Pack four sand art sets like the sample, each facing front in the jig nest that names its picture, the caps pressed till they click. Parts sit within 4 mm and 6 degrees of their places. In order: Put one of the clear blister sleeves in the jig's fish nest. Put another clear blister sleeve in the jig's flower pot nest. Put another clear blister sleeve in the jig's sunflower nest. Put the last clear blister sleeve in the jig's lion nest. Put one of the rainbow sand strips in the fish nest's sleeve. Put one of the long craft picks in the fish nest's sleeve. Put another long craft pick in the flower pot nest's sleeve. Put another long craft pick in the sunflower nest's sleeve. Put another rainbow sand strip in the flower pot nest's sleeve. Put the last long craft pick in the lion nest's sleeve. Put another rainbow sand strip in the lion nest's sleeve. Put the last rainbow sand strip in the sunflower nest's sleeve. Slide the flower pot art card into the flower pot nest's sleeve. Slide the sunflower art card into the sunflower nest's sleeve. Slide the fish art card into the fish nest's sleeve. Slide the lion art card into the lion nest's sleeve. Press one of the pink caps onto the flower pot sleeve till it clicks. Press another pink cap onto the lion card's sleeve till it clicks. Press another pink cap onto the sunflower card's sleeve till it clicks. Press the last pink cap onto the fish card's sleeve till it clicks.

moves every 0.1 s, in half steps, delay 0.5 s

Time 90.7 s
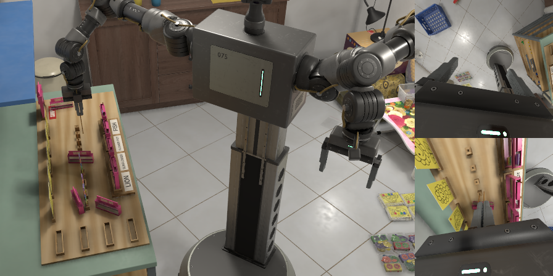C539 R379812675499600501596500528002e411704712 L590721488500600500413500549110e635640533

R544486473e492504494
R528492484e495506496
R512496491e497506498
hold
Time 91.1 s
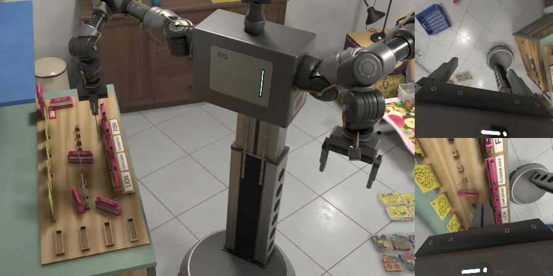C539 R397804664499600501596500528002e412702713 L590721488500600500413500549110e635640533

R500500500
hold
hold
hold
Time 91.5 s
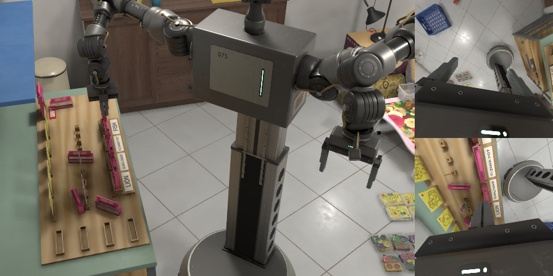C539 R405801659500600501596500527002e411703712 L590721488500600500413500549110e635640533

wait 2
R501504498503502500500
R501506498
R501510498
R500512500
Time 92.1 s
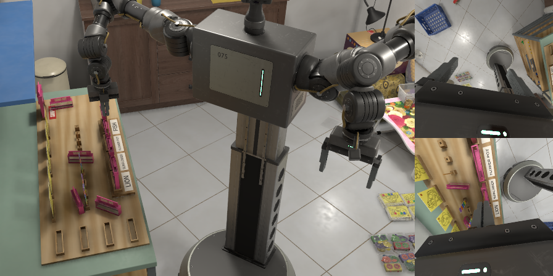C539 R405801659500600501596500528002e411703712 L590721488500600500413500549110e635640533

R500518500
R502520501
R502514501
R500506500
hold
